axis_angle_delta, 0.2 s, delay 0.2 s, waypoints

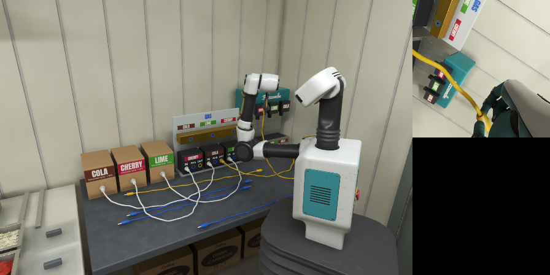R 333 -429 532, -26 -95 -16, 96 -26 -7, 3, tips 19 34 106, 18 59 108, 6 45 63, -10 43 56, -22 42 51. Base. Camera -53 824 753, 49 -80 -35, -86 -52 0

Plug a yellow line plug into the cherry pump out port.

position: 6.2 3.5 -7.8; rotation: 0.52 0.24 0.82 12.8; gripper: 0.0; thumb: 0.0 0.7 -0.4; index: 0.2 -0.8 -0.4; middle: 0.0 0.0 0.0; ring: 0.0 -0.1 0.0; little: 0.0 0.0 0.0
base: 0.0 0.0 0.0
